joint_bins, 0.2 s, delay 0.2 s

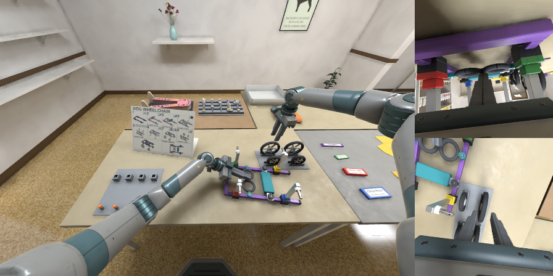R joints 97 41 -116 68 -78 70 -71, 734 -397 167, 4 1 -100, 100 8 4, 36. L joints 34 5 -51 78 -100 59 -62, 541 -219 44, -11 -88 -46, 99 -12 1, 0. Torso joints 805. Base. Head 0 43. Camera 138 -2 709, 73 0 -68, 0 -100 0

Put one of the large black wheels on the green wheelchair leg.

128 127 128 127 128 129 127 71 128 128 128 128 128 128 128 10 128 128 128 128 128 128
